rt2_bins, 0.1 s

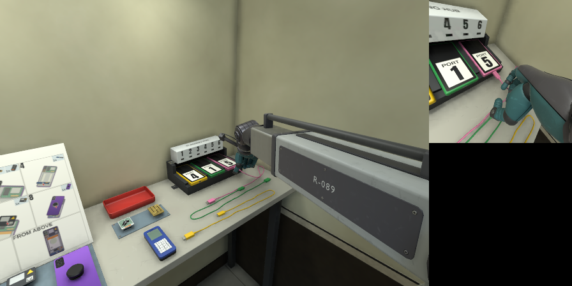R 737 -109 827, 11 22 -97, 66 -75 -9, 8, tips 17 29 104, 18 67 105, 6 36 86, -9 31 78, -18 32 70. Base. Camera 54 288 1253, 86 -37 -36, -40 -92 -1

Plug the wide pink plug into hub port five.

0 126 133 128 129 127 142 233 128 128 128 128 128 128 128 128 128 128 128 128 128 128 128 128 128 128
